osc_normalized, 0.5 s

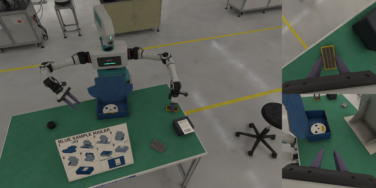R 513 -264 144, 19 54 -82, 94 -34 0, 40. L 536 492 14, 0 0 -100, 95 -30 0, 49. Base. Camera 1448 127 1182, -69 8 -72, 12 99 -1

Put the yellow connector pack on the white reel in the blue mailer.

[0.000, 0.000, 0.000, 0.000, 0.000, 0.000, 0.38, 0.003, 0.002, 0.370, 0.000, 0.000, 0.000, 0.41, 0.000, 0.000, 0.000]
